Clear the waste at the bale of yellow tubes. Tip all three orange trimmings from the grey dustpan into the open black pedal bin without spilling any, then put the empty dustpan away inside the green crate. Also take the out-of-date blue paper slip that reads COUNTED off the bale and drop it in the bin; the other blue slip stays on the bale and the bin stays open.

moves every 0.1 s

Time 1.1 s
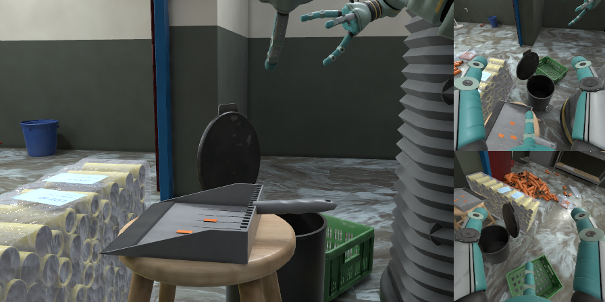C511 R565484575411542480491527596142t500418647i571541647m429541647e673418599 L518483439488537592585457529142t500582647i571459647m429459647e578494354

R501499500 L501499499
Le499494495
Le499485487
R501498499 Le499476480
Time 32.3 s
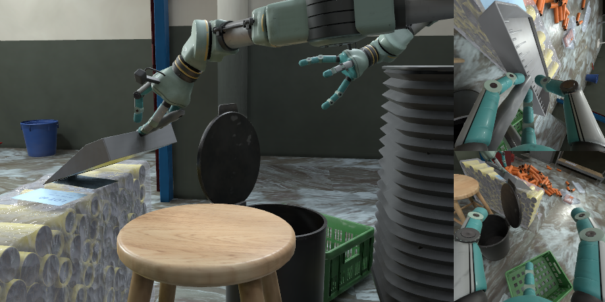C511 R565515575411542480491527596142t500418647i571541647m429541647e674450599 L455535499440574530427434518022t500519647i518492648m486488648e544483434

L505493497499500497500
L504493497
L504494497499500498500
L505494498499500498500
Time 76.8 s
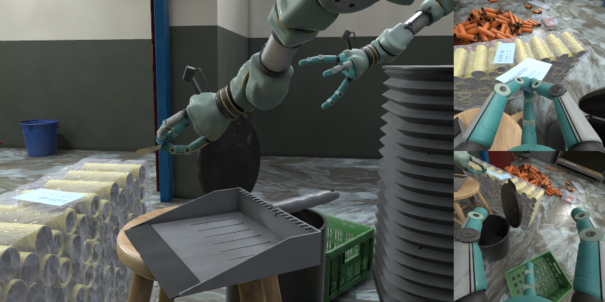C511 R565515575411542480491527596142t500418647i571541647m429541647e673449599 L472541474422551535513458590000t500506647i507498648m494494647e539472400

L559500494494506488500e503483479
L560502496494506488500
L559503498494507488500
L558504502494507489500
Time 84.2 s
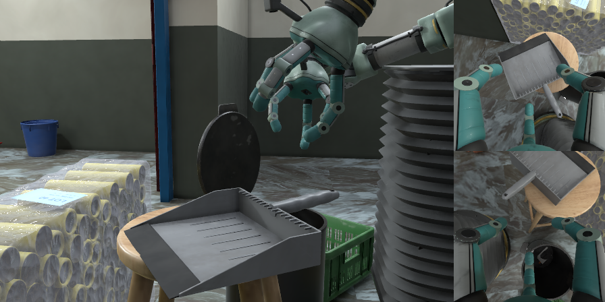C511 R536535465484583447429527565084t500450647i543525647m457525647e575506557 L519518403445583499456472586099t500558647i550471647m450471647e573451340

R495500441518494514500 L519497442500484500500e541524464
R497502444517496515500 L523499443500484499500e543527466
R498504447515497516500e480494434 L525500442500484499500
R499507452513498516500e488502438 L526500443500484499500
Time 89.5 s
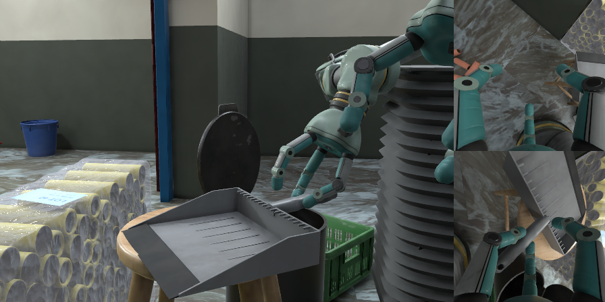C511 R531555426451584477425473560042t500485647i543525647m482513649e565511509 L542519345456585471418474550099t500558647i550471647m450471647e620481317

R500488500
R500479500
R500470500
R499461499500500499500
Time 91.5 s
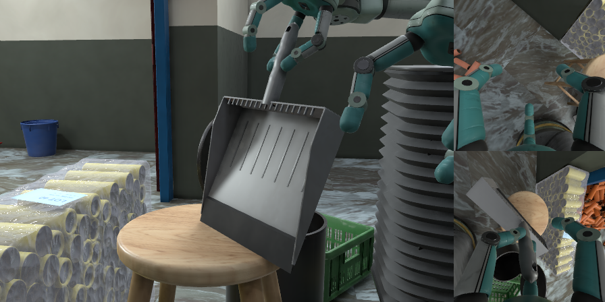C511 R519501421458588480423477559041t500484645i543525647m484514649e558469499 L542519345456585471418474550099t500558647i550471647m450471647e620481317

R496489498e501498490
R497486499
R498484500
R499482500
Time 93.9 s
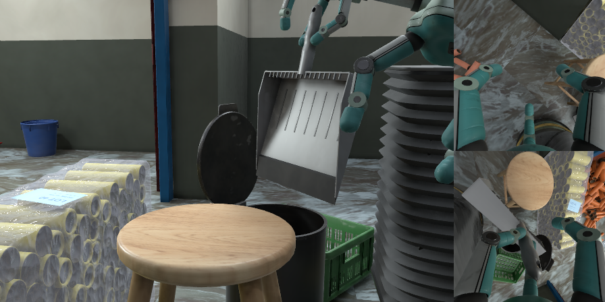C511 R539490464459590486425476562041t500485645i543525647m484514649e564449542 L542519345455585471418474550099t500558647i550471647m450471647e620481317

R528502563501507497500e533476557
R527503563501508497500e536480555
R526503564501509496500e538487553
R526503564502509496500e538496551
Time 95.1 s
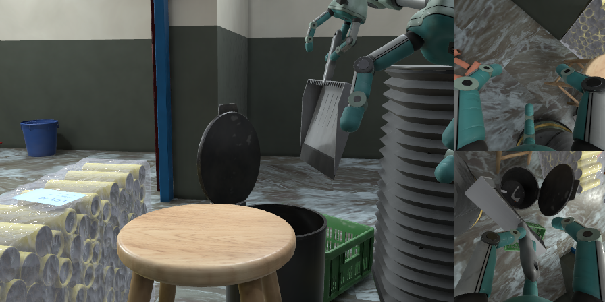C511 R563498533463593502450479584041t500485645i543525647m484514649e612452596 L542519345455585471418474550099t500558647i550471647m450471647e620481317

R513512565500514502500
R512513566500515502500
R511513566500515502500
R510514565501515502500
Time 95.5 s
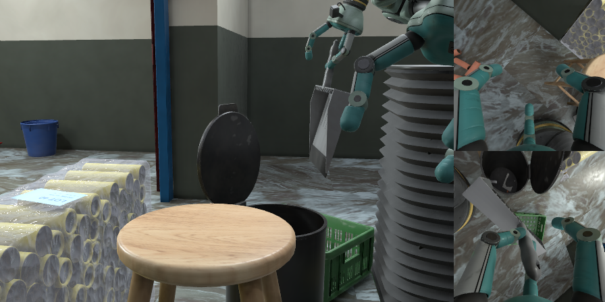C511 R567503556462592508466479592041t500485645i543525647m484514649e634462604 L542519346455585471418474550099t500558647i550471647m450471647e620481317

R509515564501515503500
R506517563501515503500
R503520562501515503500
R499524561501515503500
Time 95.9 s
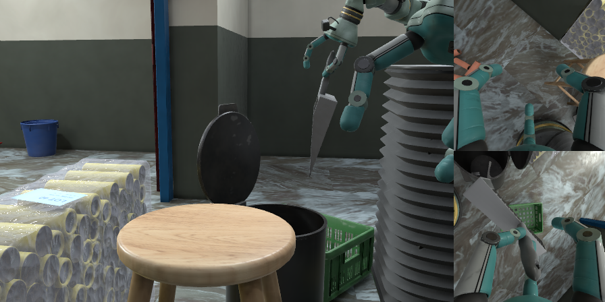C511 R569510579462591515484477596041t500485645i543525647m484514649e651470606 L542519346455585471418474550099t500558647i550471647m450471647e620481317

R496527559502516503500
R492529558502516503500
R490531557502516503500
R488533556502516504500
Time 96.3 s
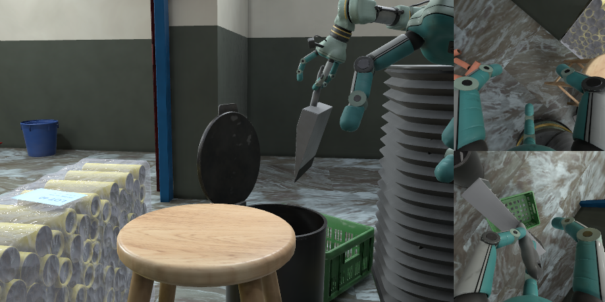C511 R567520601463590524504476597041t500485645i543525647m484514649e656472606 L542519346455585471418474550099t500558647i550471647m450471647e620481317

R486535554502516504500
R483536550502515504500
R481537546502513503500
R478539542502512503500
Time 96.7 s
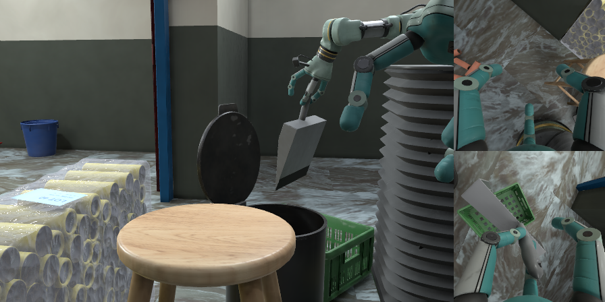C511 R561534620465588533523474594041t500485645i543525647m484514649e652474606 L542519346455585471418474550099t500558647i550471647m450471647e620481317

R476540538502511503500
R474539532502510503500
R475537527501508502500
R478531521501506502500
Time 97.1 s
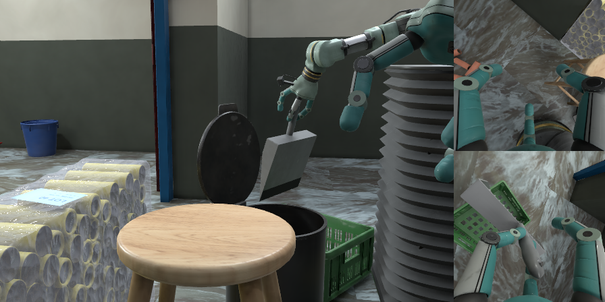C511 R553549633467586538535473590041t500485645i543525647m484514649e639477605 L542519346456585471418474550099t500558647i550471647m450471647e620481317

R481525516501505502500
R486517510501504502500
R490511506
R495505503
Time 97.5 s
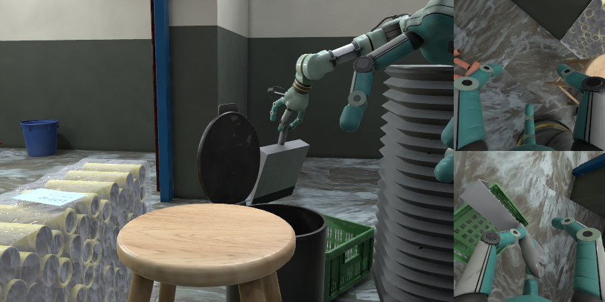C511 R548557638468586541540473588041t500485645i543525647m484514649e631481604 L542519346455585471418474550099t500558647i550471647m450471647e620481317

hold
hold
hold
hold
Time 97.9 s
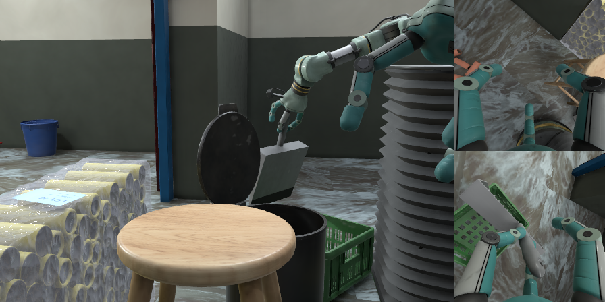C511 R547558638468585541540473588041t500485645i543525647m484514649e630481604 L542519346455585471418474550099t500558647i550471647m450471647e620481317

hold
R500497499
R500497498
hold
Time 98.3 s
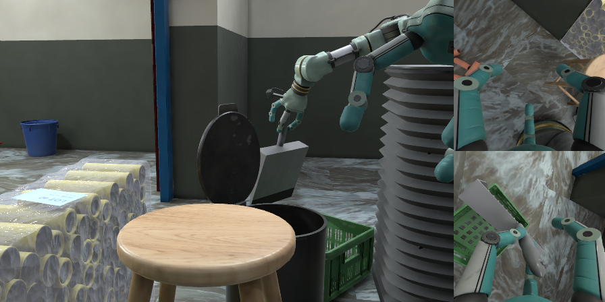C511 R547557638468585541540473588041t500485645i543525647m484514649e630481604 L542519346455585471418474550099t500558647i550471647m450471647e620481317

hold
hold
R500503500
R500511500
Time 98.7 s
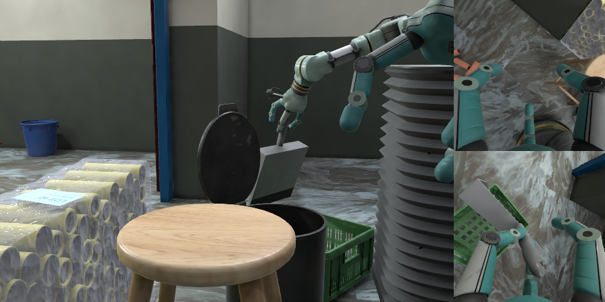C511 R547558638468585541540473588041t500485645i543525647m484514649e630481604 L542519346455585471418474550099t500558647i550471647m450471647e620481317

R499523500e487508497
R499533501501501501500e485511495
R497543501
R498551501
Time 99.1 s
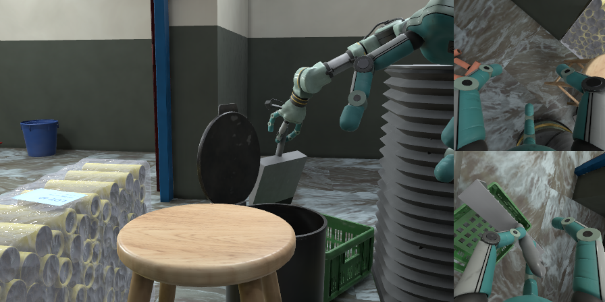C511 R546569639468585542541473587041t500485645i543525647m484514649e626485602 L542518346455585471418474550099t500558647i550471647m450471647e620481317

R497556501501500501500
R497556501502500501500
R497553501
R498549501502500501500e475534481
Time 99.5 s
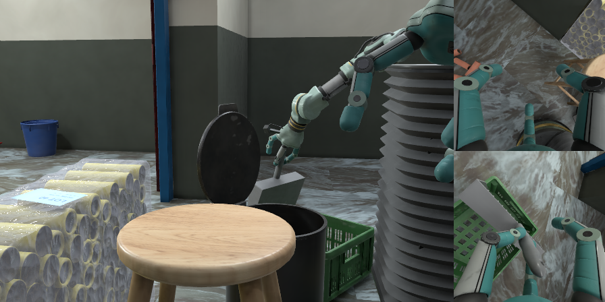C511 R544589639467584543541472587041t500485645i543525647m484514649e617497597 L542519346456585471418474550099t500558647i550471647m450471647e620481317

R498543501
R498536501
R500527499
R504521496500500500500
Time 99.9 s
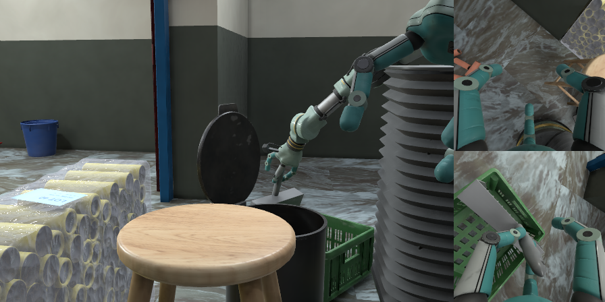C511 R544604640467584544541471586041t500485645i543525647m484514649e610507590 L542519346455585471418474550099t500558647i550471647m450471647e620482317

R509516491499500499500
R514512486498500499500
R519510481498500498500
R524509477498500498500
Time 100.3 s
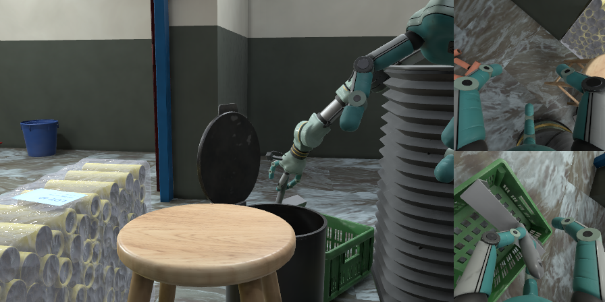C511 R548610635468585542541472587041t500485645i543525647m485514648e612510590 L542519346455585471418474550099t500558647i550471647m450471647e620481317

R527511473497500497500
R529514471496500497500
R530516471496500496500
R531518471496500496500e520508503
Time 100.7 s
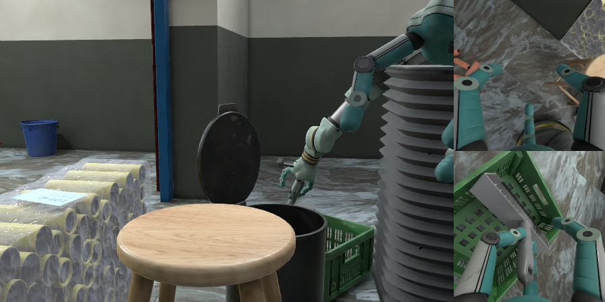C511 R558614625471588539540474588041t500485645i543525647m485514648e619509593 L542519346455585471418474550099t500558647i550471647m450471647e620481317

R530520471496500496500e521513501
R529521472496500496500e521518498
R527524473496500496500e518520495
R526526475495500495500e513520493
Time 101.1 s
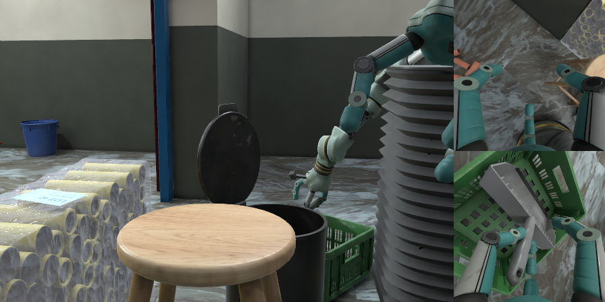C511 R568623616476591535539476589041t500485645i543525647m485514648e627515593 L542519346455585471418474550099t500558647i550471647m450471647e620481317

R523531476495500495500e506522489
R521533480495500495500e499521487
R518535482496500496500e494522484
R515536486496500496500e491523482
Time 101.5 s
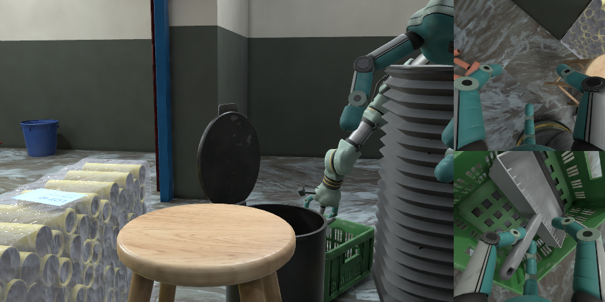C511 R576635608481594529537479590041t500485645i543525647m485514648e628522589 L542519346455585471418474550099t500558647i550471647m450471647e620481317

R512536487496500497500e489525479
R510535490497500497500e487526476
R508532492497500497500e486524475
R506529494e485524473
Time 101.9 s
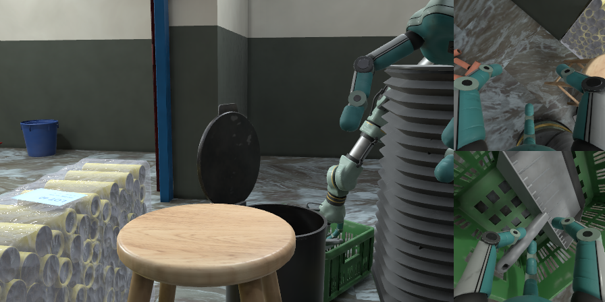C511 R580648604485596525537482591041t500485645i543525647m485514648e624531581 L542519346455585471418474550099t500558647i550471647m450471647e620481317

R504524496498500498500e487522473
R504520497e489521473
R503517497499500499500e491520474
R503514497e493518476
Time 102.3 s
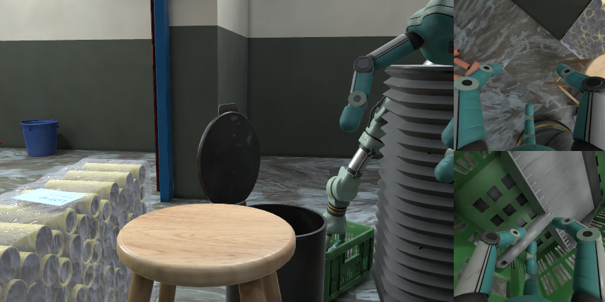C511 R581656602487596523536483592041t500485645i543525647m485514648e620539571 L542519346455585471418474550099t500558647i550471647m450471647e620481317

R501509498e494514481
R501505499e496510486
Re498506492
hold
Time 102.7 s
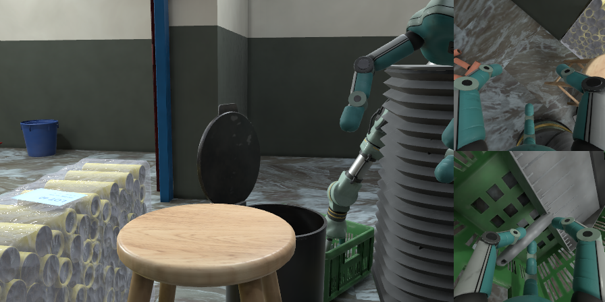C511 R582659602487596523536483592041t500485645i543525647m485514648e618543566 L542519346455585471418474550099t500558647i550471647m450471647e620481317

R501499500
hold
hold
Rt500490500m492504500
Rt500489498m491505499
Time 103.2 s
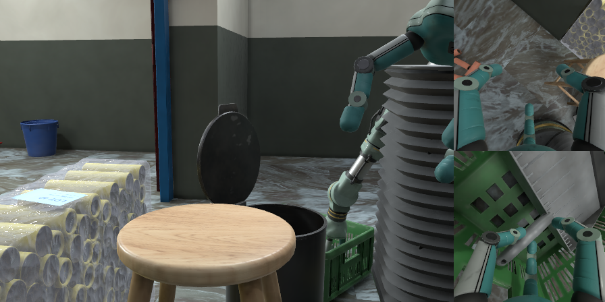C511 R582659602487596523536483592042t500483645i543525647m485514648e618543565 L542519346456585471418474550099t500558647i550471647m450471647e620481317

Rt500491496m492505498
Rt500485499m490505499
Rt500486502m489503500
Rt500489504m491501500
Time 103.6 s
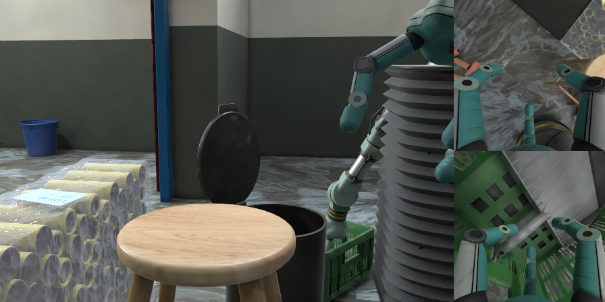C511 R582659602487596523536483592062t500466644i543525647m473520647e618543565 L542519346456585471418474550099t500558647i550471647m450471647e620481317

Rt500496503
Rm498499500
Rm499499500
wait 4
R500500500
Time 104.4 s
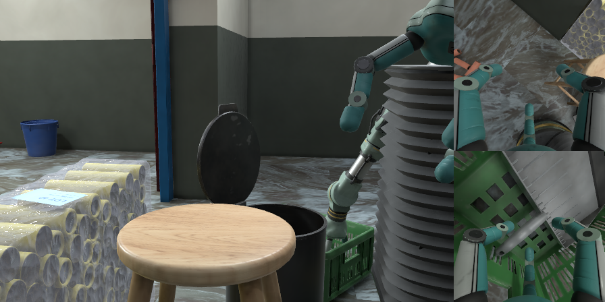C511 R582659602487596523536483592067t500462646i543525647m467519647e618543565 L542519346455585471418474550099t500558647i550471647m450471647e620481317

hold
hold
hold
hold
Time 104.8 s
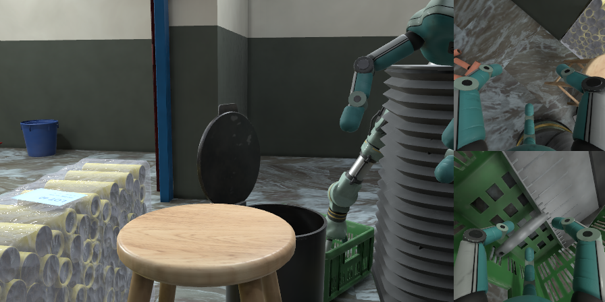C511 R582660602487596523536483592067t500462646i543525647m467519647e618543564 L542519346455585471418474550099t500558647i550471647m450471647e620481317

R499495500t500493500i496498500m494504500
R499491501t500484500i503502500m486508500
R499483502t500481500i507504500m483510500
R500477502t500486500i508505500
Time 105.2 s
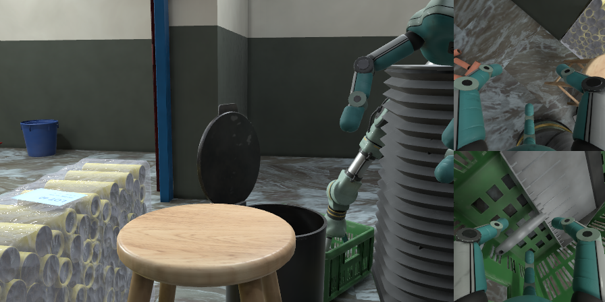C511 R581657602487596523536483592086t500449647i545526647m457525647e619540569 L542519346455585471418474550099t500558647i550471647m450471647e620481317

R498467502
R497458503e510460542
R495449504
R495443506
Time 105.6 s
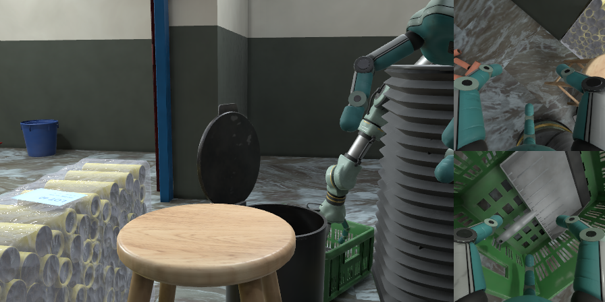C511 R580644603487596524536482592099t500442647i550529647m450529647e623527584 L542519346455585471418474550099t500558647i550471647m450471647e620481317

R494440506
R492438507500500500500
R491438508501500501500
R490438510502500502500
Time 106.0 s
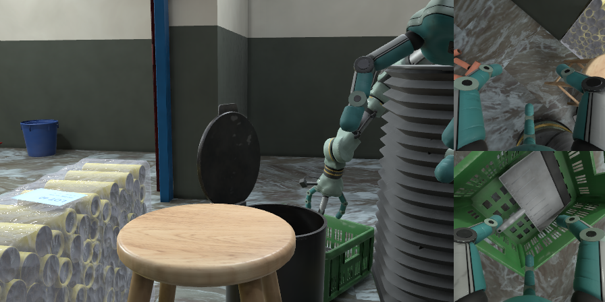C511 R577623606487596524536482591099t500442647i550529647m450529647e629511595 L542519346455585471418474550099t500558647i550471647m450471647e620481317

R489438512503500504500
R488439512504500504500
R488439513504500505500e514467513
R487439513504500505500e513468511
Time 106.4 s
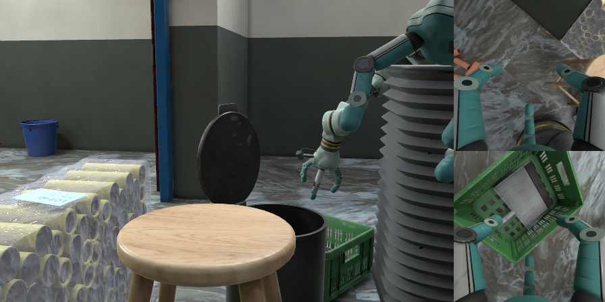C511 R573601610482594528537480591099t500442647i550529647m450529647e635498601 L542519346455585471418474550099t500558647i550471647m450471647e620481317

R487439513505500505500
R487440512505500504500
R488445511504500504500
R491452510503500504500
